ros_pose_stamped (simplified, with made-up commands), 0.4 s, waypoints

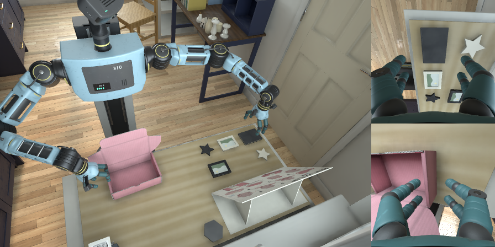R 415 -137 108, 0 34 -94, 2 -94 -34, 44, tips 19 -30 131, 19 30 131, -19 30 131, -19 -30 131. L 369 662 129, 0 -2 -100, 100 3 0, 99, tips 19 58 131, 19 -58 131, -19 -58 131, -19 58 131. Base. Camera 934 -27 1051, -57 29 -77, 36 93 8
right_pose: {position: {x: 0.4148, y: -0.1367, z: 0.1078}, orientation: {x: -0.985, y: -0.010, z: 0.001, w: 0.175}}
right_gripper: {position: 0.0441}
right_thumb: {thumb_x: 0.0187, thumb_y: -0.0301, thumb_z: 0.1312}
right_index: {index_x: 0.0186, index_y: 0.0302, index_z: 0.1314}
right_middle: {middle_x: -0.0186, middle_y: 0.0304, middle_z: 0.1310}
right_ring: {ring_x: -0.0186, ring_y: -0.0299, ring_z: 0.1312}
left_pose: {position: {x: 0.3689, y: 0.6616, z: 0.1286}, orientation: {x: 0.697, y: 0.717, z: -0.006, w: 0.009}}
left_gripper: {position: 0.0991}
left_thumb: {thumb_x: 0.0187, thumb_y: 0.0578, thumb_z: 0.1310}
left_index: {index_x: 0.0186, index_y: -0.0576, index_z: 0.1309}
left_middle: {middle_x: -0.0186, middle_y: -0.0578, middle_z: 0.1310}
left_ring: {ring_x: -0.0186, ring_y: 0.0579, ring_z: 0.1313}
base: {forward: 0.0000, left: 0.0000, turn_left: 0.000}

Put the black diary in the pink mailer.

right_pose: {position: {x: 0.4148, y: -0.1372, z: 0.1070}, orientation: {x: -0.984, y: -0.009, z: 0.002, w: 0.177}}
right_gripper: {position: 0.0446}
right_thumb: {thumb_x: 0.0187, thumb_y: -0.0293, thumb_z: 0.1311}
right_index: {index_x: 0.0186, index_y: 0.0315, index_z: 0.1317}
right_middle: {middle_x: -0.0186, middle_y: 0.0307, middle_z: 0.1310}
right_ring: {ring_x: -0.0186, ring_y: -0.0303, ring_z: 0.1313}
left_pose: {position: {x: 0.3684, y: 0.6673, z: 0.1285}, orientation: {x: 0.698, y: 0.717, z: 0.000, w: 0.004}}
left_gripper: {position: 0.0996}
left_thumb: {thumb_x: 0.0181, thumb_y: 0.0581, thumb_z: 0.1310}
left_index: {index_x: 0.0186, index_y: -0.0579, index_z: 0.1309}
left_middle: {middle_x: -0.0186, middle_y: -0.0580, middle_z: 0.1314}
left_ring: {ring_x: -0.0186, ring_y: 0.0584, ring_z: 0.1305}
base: {forward: 0.0000, left: 0.0001, turn_left: 0.000}
